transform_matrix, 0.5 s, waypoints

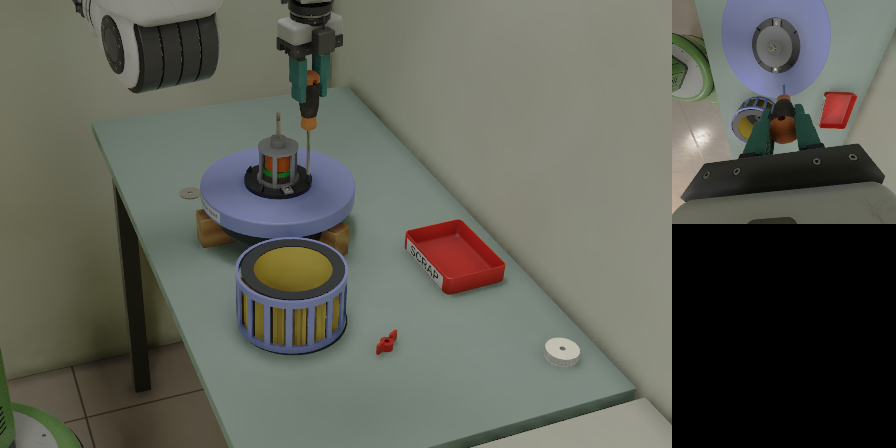R 388 440 308, 1 -1 -100, 63 78 0, 30. Base. Camera 760 -981 998, -18 82 -54, 97 24 3
matrix: -0.775 0.632 0.010 0.388 0.632 0.775 -0.009 0.440 -0.013 -0.001 -1.000 0.308; gripper: 0.030
base: 0.000 0.000 0.000

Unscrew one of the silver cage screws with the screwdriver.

matrix: -0.208 0.978 0.004 0.349 0.978 0.208 -0.015 0.449 -0.015 0.000 -1.000 0.291; gripper: 0.021
